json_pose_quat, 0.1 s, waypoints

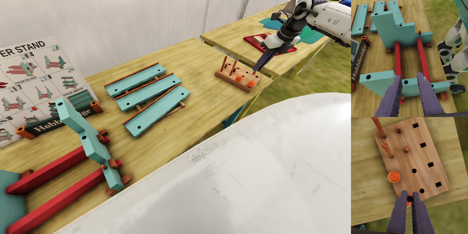R 405 -695 132, 21 -6 -98, -25 -97 1, 10. L 374 451 291, 8 -68 -73, -99 -11 0, 30. Base. Head -31 55. Camera 131 -38 518, 49 -30 -82, -52 -85 0
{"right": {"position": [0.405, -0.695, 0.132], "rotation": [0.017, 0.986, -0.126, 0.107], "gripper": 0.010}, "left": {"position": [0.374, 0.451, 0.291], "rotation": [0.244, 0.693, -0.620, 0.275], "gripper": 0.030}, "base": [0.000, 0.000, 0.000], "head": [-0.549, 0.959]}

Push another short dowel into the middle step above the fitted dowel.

{"right": {"position": [0.407, -0.621, 0.158], "rotation": [0.015, 0.985, -0.135, 0.105], "gripper": 0.000}, "left": {"position": [0.374, 0.450, 0.290], "rotation": [0.243, 0.695, -0.617, 0.278]}, "head": [-0.534, 0.957]}
